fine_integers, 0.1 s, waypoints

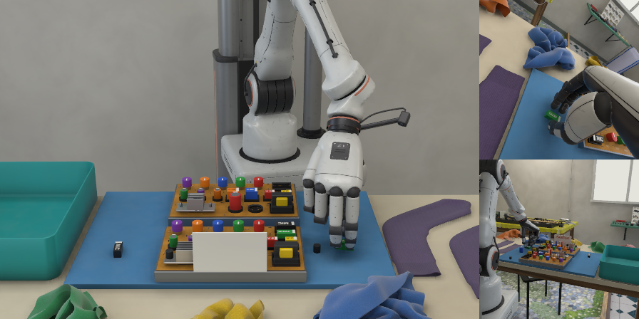R 699 -1 43, 0 0 -100, 90 -44 0, 23, tips 21 44 176, 33 88 178, 9 89 177, -14 57 94, -30 56 84. Base. Camera 1850 -422 684, -91 17 -37, 19 98 -1
69895,-52,4348,-26619,-16635,36,2329,2147,4385,17607,3344,8778,17805,923,8909,17745,-1377,5715,9365,-3018,5567,8414,0,0,0

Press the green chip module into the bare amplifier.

69908,-22,4183,-26607,-16711,93,2180,2148,4224,17720,3361,8846,17720,925,8879,17763,-1385,5696,9304,-2972,5574,8435,-7,18,-1
